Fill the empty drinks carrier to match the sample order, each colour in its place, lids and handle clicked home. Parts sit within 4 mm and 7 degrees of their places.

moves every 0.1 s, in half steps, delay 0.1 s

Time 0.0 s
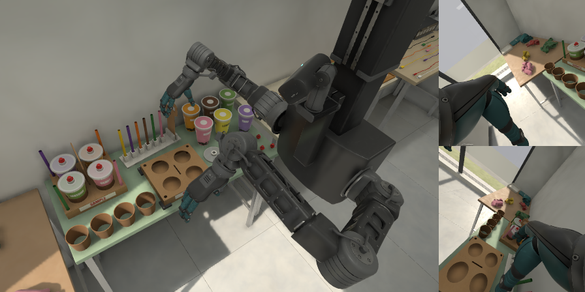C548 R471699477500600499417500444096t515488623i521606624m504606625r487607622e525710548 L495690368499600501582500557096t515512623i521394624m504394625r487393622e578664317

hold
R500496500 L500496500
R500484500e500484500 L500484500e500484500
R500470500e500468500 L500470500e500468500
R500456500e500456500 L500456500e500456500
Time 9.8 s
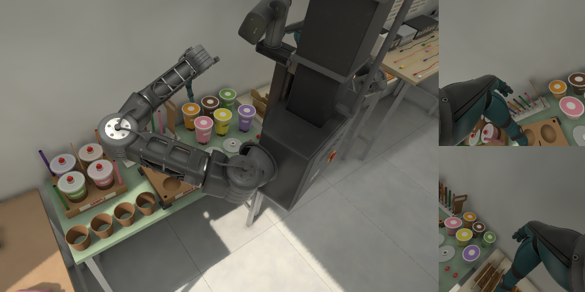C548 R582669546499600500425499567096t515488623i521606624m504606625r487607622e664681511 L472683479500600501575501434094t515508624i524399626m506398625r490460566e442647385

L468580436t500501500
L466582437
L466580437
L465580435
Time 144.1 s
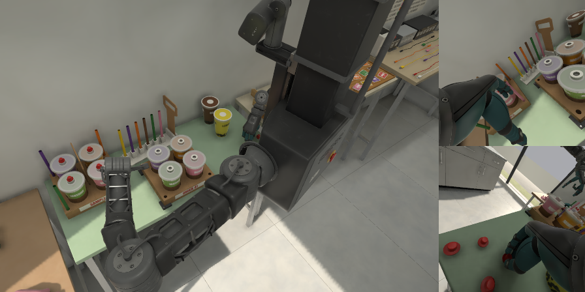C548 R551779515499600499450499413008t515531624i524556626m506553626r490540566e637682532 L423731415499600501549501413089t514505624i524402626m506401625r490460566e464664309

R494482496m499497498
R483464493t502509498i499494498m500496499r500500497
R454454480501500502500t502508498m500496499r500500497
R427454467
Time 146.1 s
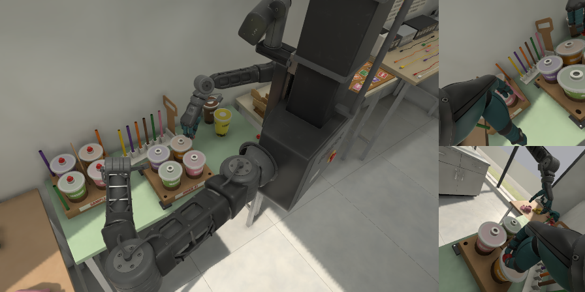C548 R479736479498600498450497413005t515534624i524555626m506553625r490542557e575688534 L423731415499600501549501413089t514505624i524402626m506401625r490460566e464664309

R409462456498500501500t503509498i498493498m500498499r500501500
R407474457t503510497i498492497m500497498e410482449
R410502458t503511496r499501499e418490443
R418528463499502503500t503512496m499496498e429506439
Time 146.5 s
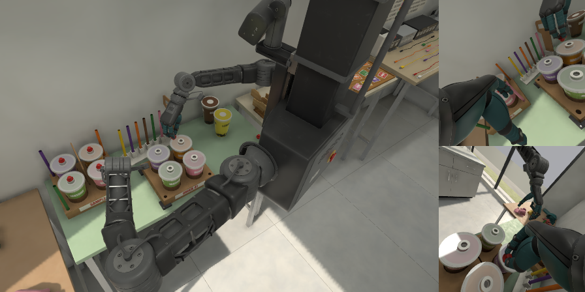C548 R458728468497600497450496413005t515534624i524554626m507553625r490543556e552685521 L423731415499600501549501413089t514505624i524402626m506401625r490460566e464664309

R441542472e450514449
R464540482
R483524493i497491497m500497499
R495510498t503510497i497492497m500499499
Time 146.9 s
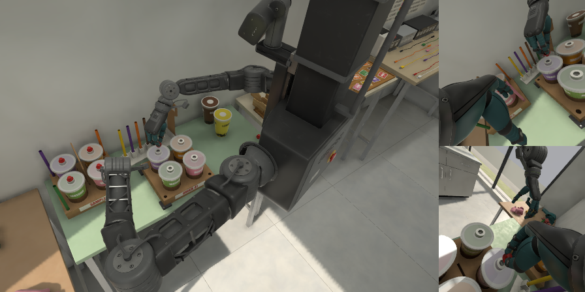C548 R447735463497600496450495414004t515534624i525555626m506552624r489543556e545687514 L423731415499600500549501413089t514505624i524402626m506401625r490460566e464664309

Rt503508498m501500500
Ri498492497
R502502499t502508498m500499500
R500508500
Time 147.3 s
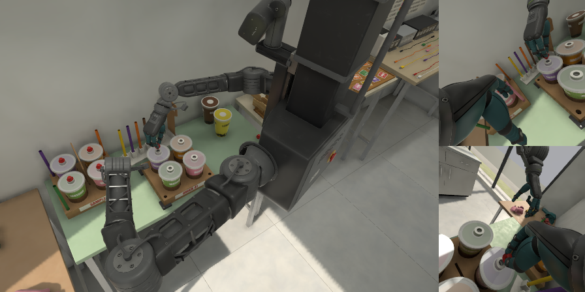C548 R446736463496600497450495414005t516534624i524555626m507553625r489543556e544687513 L423731415499600501549501413089t514505624i524402626m506401625r490460566e464664309

R499516503501500497500
R498520501
R500518500
R500516500
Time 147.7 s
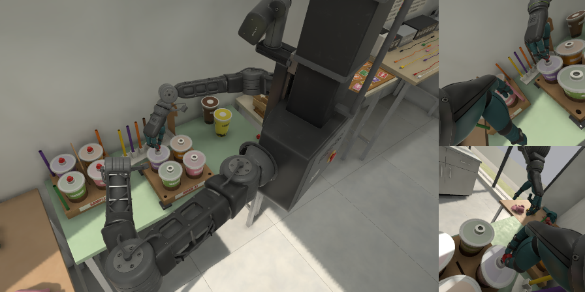C548 R446738463497600497450496414005t516534624i524555626m506553625r489543556e544688512 L423731415499600501549501413089t514505624i524402626m506401625r490460566e464664309

R501512502
R500508500
hold
hold
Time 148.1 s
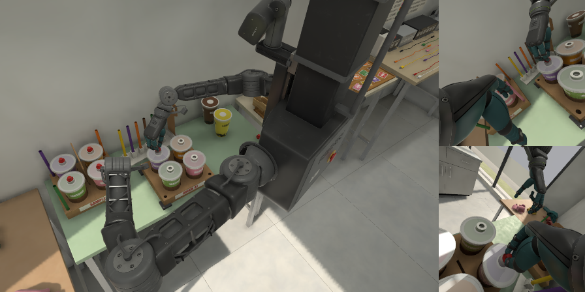C548 R446741463497600497450496414005t516534624i524555626m506553625r489543556e544690511 L423731415499600501549501413089t514505624i524402626m506401625r490460566e464664309

hold
R499506498
R499514498t501506498i499494498m501500500
Rt500502499i500498499m501500500
R500506500t500499500i500501500m500501500
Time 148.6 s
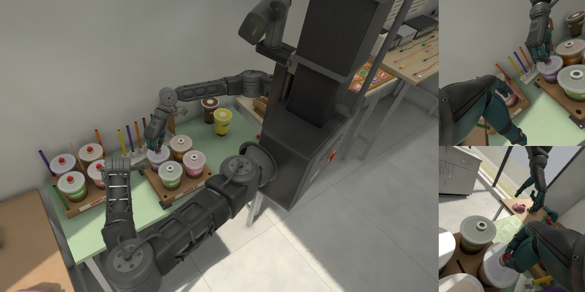C548 R446742463497600497450496414005t515534624i524555626m506553625r489543556e544690511 L423731415499600501549501413089t514505624i524402626m506401625r490460566e464664309

Rt500497500i500504500m500503500
Rt500495500i499505500m500506500
Rt500493500i499510499m500511500r500498504
Rt500496500i500507499m500512500r501497506
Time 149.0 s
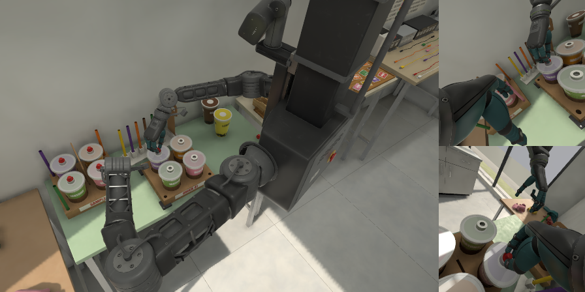C548 R446743463497600497450496414011t515531624i524558626m507555624r489543556e544691511 L423731415499600501549501413089t514505624i524402626m506401625r490460566e464664309

Rt500501500i500503500m499510501r501498507
R500496500t500503500m500502501r500499506
R501478502m500498501r500500504
R509460504t500496500i500505500m500502500
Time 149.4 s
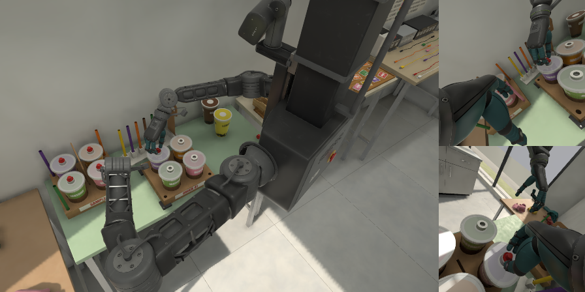C548 R446743463497600497450496414022t515528624i524565626m506567625r490540563e544691511 L423731415499600501549501413089t514505624i524402626m506401625r490460566e464664309

R542470517500498500500r500500501
R580492529e568500564
R604510537i500501500e588504572
R608512537499498498500
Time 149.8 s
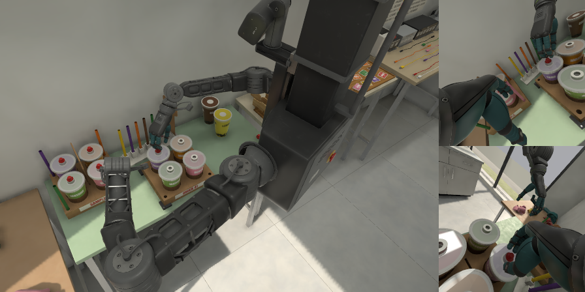C548 R454738466497600497451496413029t515525624i524569626m506569625r490540566e551689519 L423731415499600501549501413089t514505624i524402626m506401625r490460566e464664309

R607516535
R607516535501496497500
R606516536
R606514536e601494536
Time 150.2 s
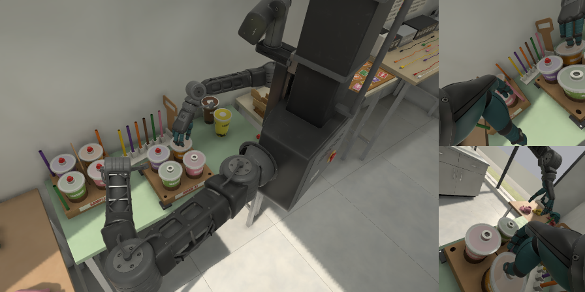C548 R476741474497600497452497413030t515525624i524569626m506569625r490540566e571691531 L423731415499600501549501413089t514505624i524402626m506401625r490460566e464664309

R607516538500498500500e603488531
R607516538
R607516538501496497500
R606514536
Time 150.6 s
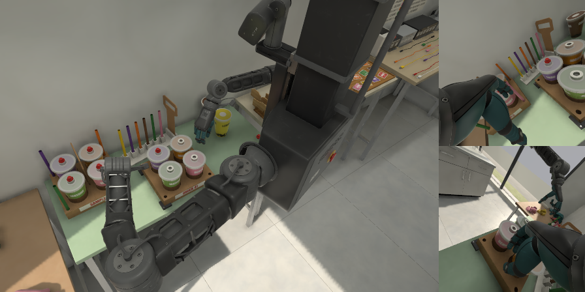C548 R498744483497600498453497412030t515525624i524569626m506569625r490540566e593689538 L423731415499600501549501413089t514505624i524402626m506401625r490460566e464664309

R606516536
R606516536500498500500
R607516538502498499500
R605516539501498497500
